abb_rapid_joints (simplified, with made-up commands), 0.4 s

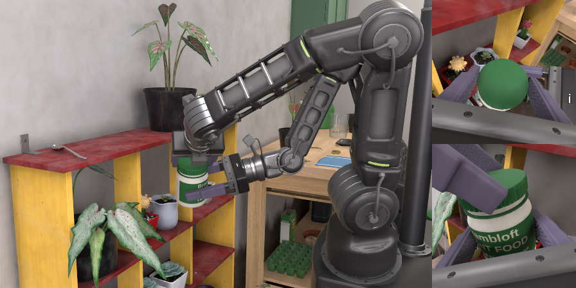R joints -69 29 -27 141 -163 51 150, 485 128 180, 83 49 -24, 55 -76 34, 79. L joints 28 -13 12 131 54 50 -107, 465 144 248, 50 -69 -52, -81 -59 0, 75. Torso joints 527. Camera -40 1018 485, 44 -88 -19, -89 -45 1
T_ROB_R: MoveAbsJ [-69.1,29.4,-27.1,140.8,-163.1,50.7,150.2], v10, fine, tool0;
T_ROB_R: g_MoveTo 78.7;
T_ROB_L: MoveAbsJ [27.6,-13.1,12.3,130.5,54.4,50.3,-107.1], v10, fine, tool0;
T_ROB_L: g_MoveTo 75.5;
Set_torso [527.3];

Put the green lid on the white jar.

T_ROB_R: MoveAbsJ [-69.1,29.3,-27.1,140.9,-163.2,50.8,150.3], v10, fine, tool0;
T_ROB_R: g_MoveTo 70.9;
T_ROB_L: MoveAbsJ [27.7,-13.1,12.3,130.5,54.3,50.4,-107.1], v10, fine, tool0;
T_ROB_L: g_MoveTo 88.5;
